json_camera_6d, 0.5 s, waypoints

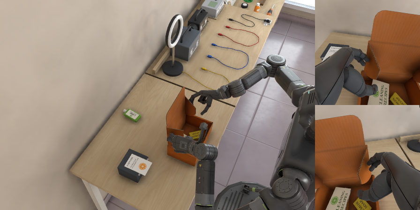R 202 17 1462, -50 81 30, -66 -59 47, 65, tips 15 10 124, 21 95 122, 6 84 125, -10 40 65, -21 39 59. L 112 152 1356, 9 -7 99, 99 9 -9, 62, tips 15 -10 124, 22 -89 125, 6 -86 125, -10 -40 66, -21 -39 59. Base. Camera 1347, -1 -62 -78
{"right": {"position": [0.202, 0.017, 1.462], "rotation": [-0.558, -0.033, -0.829, -0.662, -0.586, 0.468], "gripper": 0.065, "thumb": [0.015, 0.010, 0.124], "index": [0.021, 0.095, 0.122], "middle": [0.006, 0.084, 0.125], "ring": [-0.010, 0.040, 0.065], "little": [-0.021, 0.039, 0.059]}, "left": {"position": [0.112, 0.152, 1.356], "rotation": [0.087, -0.993, -0.078, 0.992, 0.093, -0.085], "gripper": 0.062, "thumb": [0.015, -0.010, 0.124], "index": [0.022, -0.089, 0.125], "middle": [0.006, -0.086, 0.125], "ring": [-0.010, -0.040, 0.066], "little": [-0.021, -0.039, 0.059]}, "base": [0.000, 0.000, 0.000]}

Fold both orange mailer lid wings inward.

{"right": {"position": [0.219, -0.020, 1.487], "rotation": [-0.222, -0.028, -0.975, -0.858, -0.469, 0.209], "gripper": 0.057, "thumb": [0.015, 0.009, 0.124], "index": [0.024, 0.080, 0.126], "middle": [0.007, 0.083, 0.125], "ring": [-0.010, 0.040, 0.066], "little": [-0.021, 0.040, 0.059]}, "left": {"position": [0.084, 0.181, 1.329], "rotation": [0.351, -0.887, -0.301, 0.897, 0.410, -0.163], "gripper": 0.056, "thumb": [0.015, -0.010, 0.124], "index": [0.024, -0.079, 0.126], "middle": [0.006, -0.084, 0.125], "ring": [-0.010, -0.040, 0.065], "little": [-0.021, -0.039, 0.059]}, "base": [0.000, 0.000, 0.000]}
